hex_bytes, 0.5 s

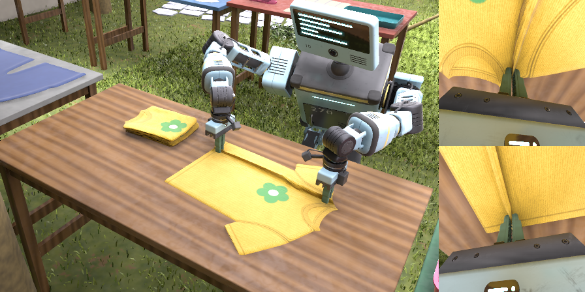R 24 866 1328, 0 100 0, -62 0 -78, 4. L 356 866 1059, -1 100 0, 62 1 79, 5. Base. Camera 881, 1 54 84, 100 -3 0

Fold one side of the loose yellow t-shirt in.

8038097AB80B806801F1D7F27F57907ED7F0819F1A800800800
